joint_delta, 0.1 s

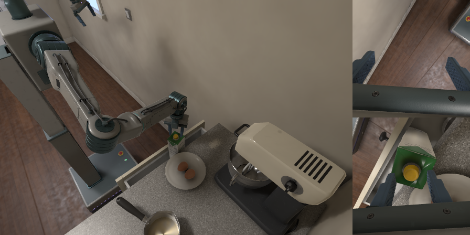R joints -19 76 102 73 -80 154, 378 -588 257, -10 -1 -99, 61 -79 -5, 47. L joints 2 110 133 -81 63 -19, 420 388 540, 26 -9 -96, -86 -47 -19, 110. Torso joints 929. Camera 13 -1096 1053, 40 55 -74, 78 -63 -4

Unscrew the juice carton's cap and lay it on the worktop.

R465526504513554508493
